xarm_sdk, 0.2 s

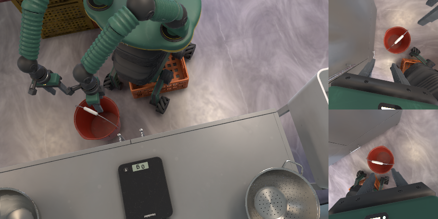R 537 -179 646, 3 14 -99, 39 -91 -12, 56. L 517 42 703, 11 5 -99, -85 -51 -12, 56. Camera 718 469 1857, -25 -13 -96, -43 90 -1
right.set_servo_cartesian([536.9, -179.0, 646.1, -173.3, -4.4, 22.8])
right.set_gripper_position(432)
left.set_servo_cartesian([517.3, 42.0, 703.1, -173.2, -0.8, -58.9])
left.set_gripper_position(431)

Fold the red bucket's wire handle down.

right.set_servo_cartesian([550.8, -188.7, 591.4, -172.7, -5.4, 24.8])
left.set_servo_cartesian([519.8, 11.8, 663.6, -172.3, -1.3, -65.9])
